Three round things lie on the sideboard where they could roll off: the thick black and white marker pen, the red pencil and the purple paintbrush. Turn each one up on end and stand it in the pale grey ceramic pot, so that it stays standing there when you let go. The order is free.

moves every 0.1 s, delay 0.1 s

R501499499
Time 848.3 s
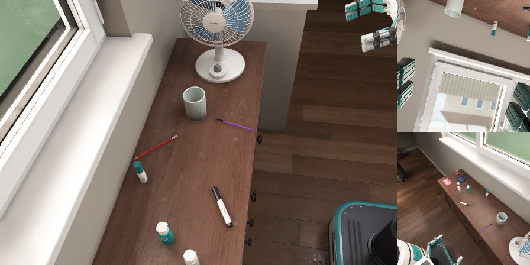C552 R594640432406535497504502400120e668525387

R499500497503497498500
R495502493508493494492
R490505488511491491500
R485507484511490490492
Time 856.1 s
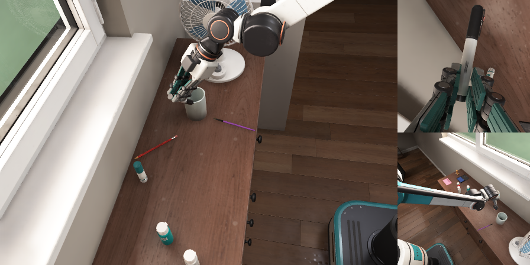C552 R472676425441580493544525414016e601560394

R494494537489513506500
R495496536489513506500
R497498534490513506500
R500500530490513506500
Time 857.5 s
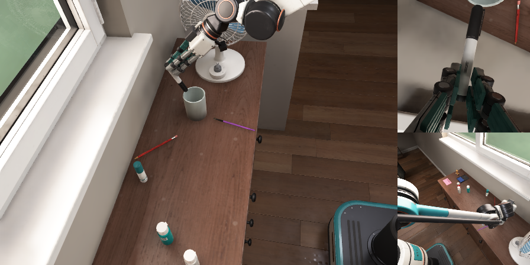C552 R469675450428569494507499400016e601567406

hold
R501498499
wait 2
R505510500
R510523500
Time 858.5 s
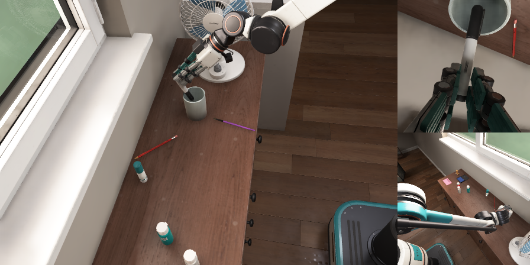C552 R476692450427568494507499400016e597576410

R512528499
R509519499
R506511499
R503505499
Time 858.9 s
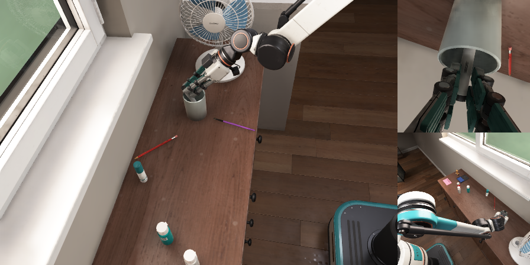C552 R480704450427568494507499400016e595581413

R502501499
hold
hold
hold
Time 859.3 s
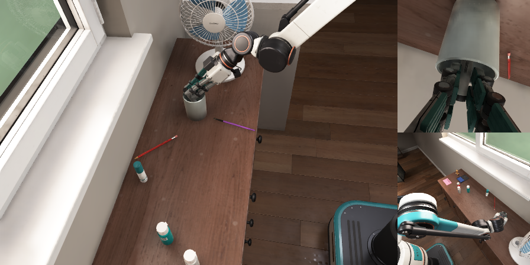C552 R481705450428569494507499400016e595581413

R500498499500500500514
R500498499500500500510
hold
hold
hold
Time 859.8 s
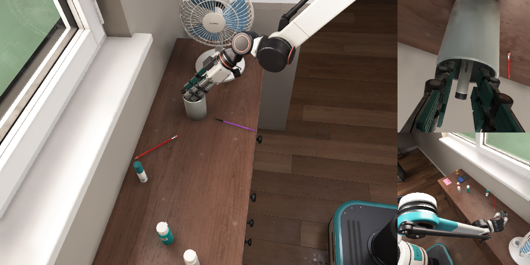C552 R480705450428569494507499400026e595581413

hold
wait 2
R505488496
R508478490501499499500
R505472480502495497500
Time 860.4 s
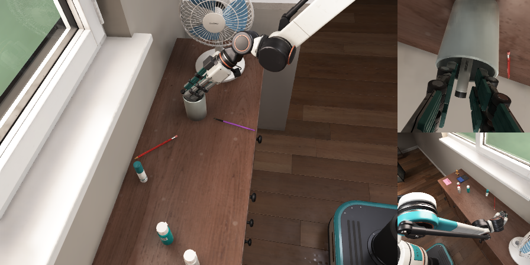C552 R482701448428569494507499400026e597577411

R499470471503492494517
R492475464504491492500
R486484459505489492500
R479500461505488492500
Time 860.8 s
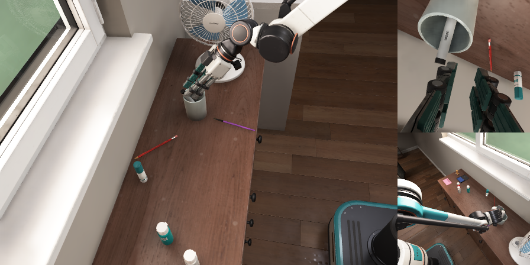C552 R480691435436576490519503402040e598568402

R475515466505488491500
R474528477505489491500
R476534486504490492500
R477536492504490493500
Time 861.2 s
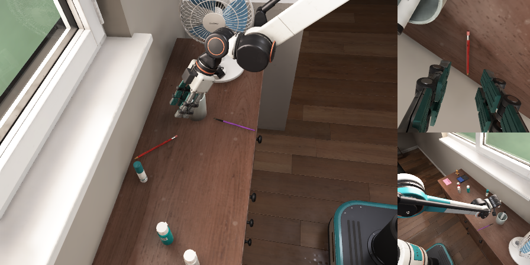C552 R469700422449585486537507407043e588580398

R479536496504491493500
R484532498504492493500
R490525499503493495500
R496513499502496497500
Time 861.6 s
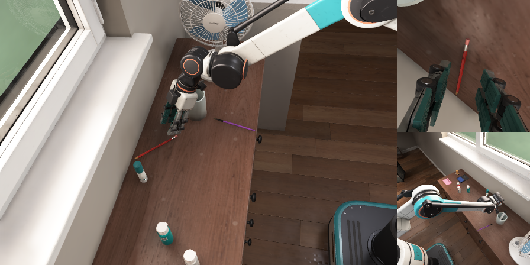C552 R461716420461591485550507414043e580599397

hold
hold
R501498500
hold
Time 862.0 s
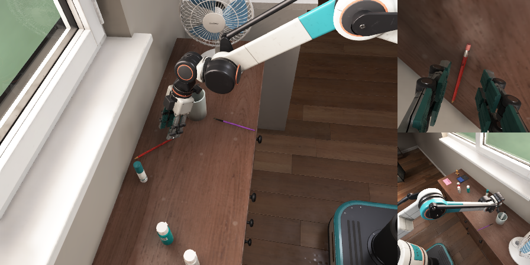C552 R460718420463592485552508415043e580600397

hold
R500498501
hold
hold
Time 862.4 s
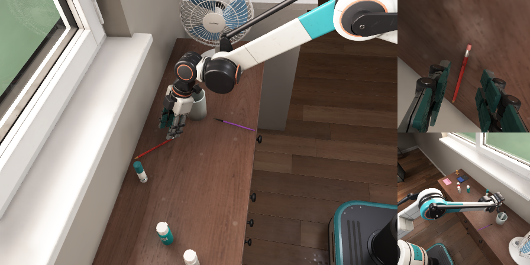C552 R460718420463592485552508415043e580601397

R501499500
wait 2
R500505500
R498513500500500500480
R496519499
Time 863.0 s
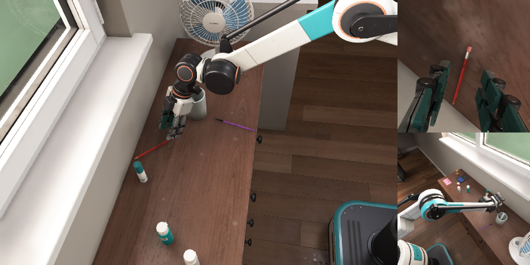C552 R459722421463592485552508415043e579604397

R496519499
R498514499
R499508500
R500505500
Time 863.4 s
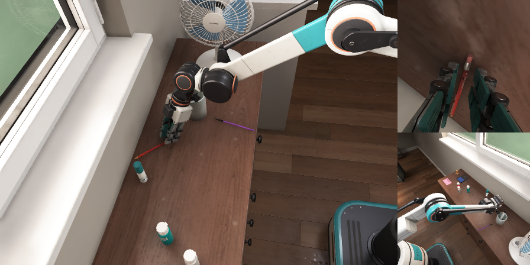C552 R457729420463592485552508415023e578611397

R500503500
hold
R500502500500500500477
hold
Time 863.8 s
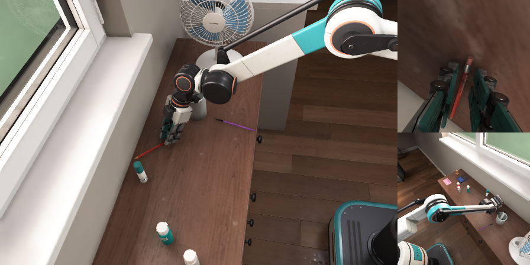C552 R457729420464592485552507415021e577612397

hold
R500502500501500501500
hold
hold
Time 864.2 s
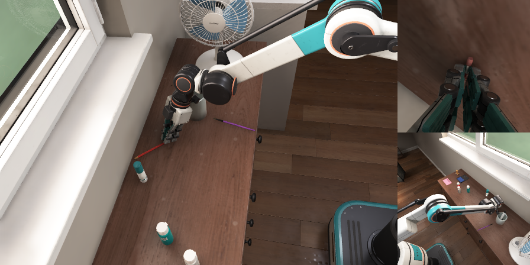C552 R457730420463592486552508415007e577612397

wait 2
R501490502503497500500
R502479505506494500500
R504474506509491500500
R505473507512488500500
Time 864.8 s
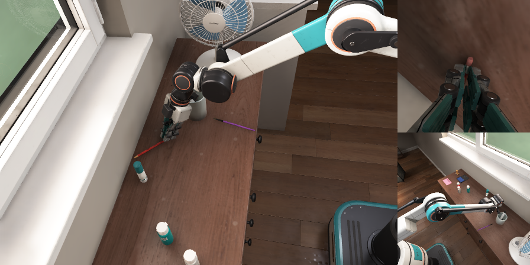C552 R458725422464593489558513419007e578605396

R505474506513487499500
R506475506513487499500
R508476505513487499500
R509476504513487499500
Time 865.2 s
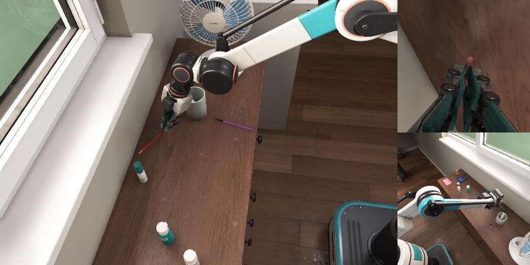C552 R460714424465594500572527437007e581594394

R509475503513487499500
R509475503513487499500
R510475503513487499500
R510476504513487499500
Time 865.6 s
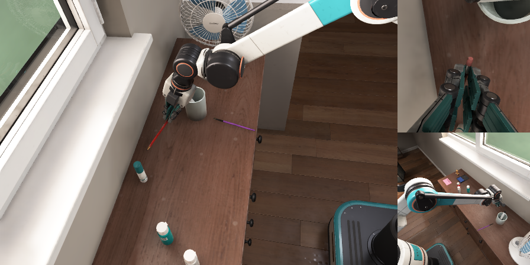C552 R463703426465593512584537459007e584583390

R509476504513487499500
R509475504513487499500
R509475504513487499500
R508476504513487499500
